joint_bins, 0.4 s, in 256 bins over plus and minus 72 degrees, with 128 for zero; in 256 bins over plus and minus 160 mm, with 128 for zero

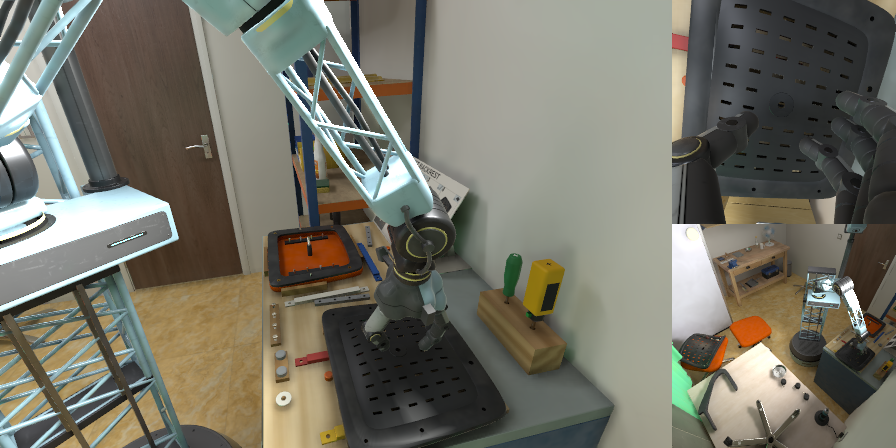R joints -17 53 25 101 -11 31 -18, 560 438 114, -17 18 -97, 51 86 8, 81, tips 0 -40 176, 30 63 178, 0 64 178, -30 31 178. Torso joints 689. Base. Camera 798 -8 588, -60 68 -43, 77 64 -5

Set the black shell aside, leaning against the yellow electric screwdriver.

146 138 133 117 155 144 145 107 128 129 128 128 125 128 128 126 128 128 127 128 128 128 128 128
